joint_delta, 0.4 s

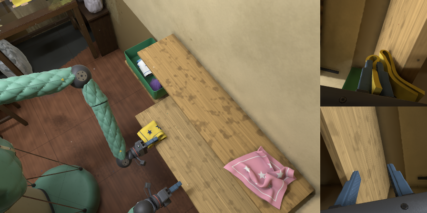R joints -8 29 7 115 24 -35 -84, 728 -470 864, 95 4 -31, 31 1 95, 50. L joints 75 -1 -128 86 -11 -97 -139, 777 -193 814, 100 0 0, 0 -5 -100, 7. Torso joints 743. Base. Camera 595 -554 2079, 23 37 -90, 84 -55 -2

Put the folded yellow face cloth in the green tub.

L503501503503503501497511 B500500500
